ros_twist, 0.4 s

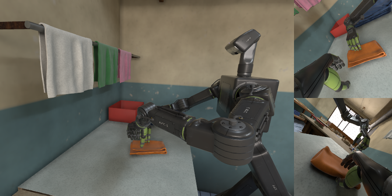R 509 31 30, -13 48 -87, -23 84 50, 39, tips 15 19 124, 21 73 125, 4 73 125, -12 74 122, -27 78 110. L 506 227 132, 5 -7 -100, -61 79 -9, 49, tips 14 -15 125, 21 -79 125, 4 -79 125, -13 -80 121, -28 -82 109. Base. Camera 325 858 487, 23 -95 -21, -97 -24 4

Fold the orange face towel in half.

right_twist: {linear: {x: 0.000, y: 0.000, z: 0.000}, angular: {x: 0.00, y: 0.00, z: 0.00}}
right_gripper: {position: 0.026}
right_thumb: {thumb_x: 0.000, thumb_y: 0.011, thumb_z: 0.000}
right_index: {index_x: 0.000, index_y: -0.015, index_z: 0.000}
right_middle: {middle_x: 0.000, middle_y: -0.012, middle_z: 0.000}
right_ring: {ring_x: 0.000, ring_y: -0.015, ring_z: 0.000}
right_little: {little_x: 0.000, little_y: -0.007, little_z: 0.000}
left_twist: {linear: {x: 0.000, y: 0.000, z: 0.000}, angular: {x: 0.00, y: 0.00, z: 0.00}}
left_gripper: {position: 0.049}
left_thumb: {thumb_x: 0.000, thumb_y: 0.000, thumb_z: 0.000}
left_index: {index_x: 0.000, index_y: 0.000, index_z: 0.000}
left_middle: {middle_x: 0.000, middle_y: 0.000, middle_z: 0.000}
left_ring: {ring_x: 0.000, ring_y: 0.000, ring_z: 0.000}
left_little: {little_x: 0.000, little_y: 0.000, little_z: 0.000}
cmd_vel: {linear: {x: 0.000, y: 0.000}, angular: {z: 0.000}}
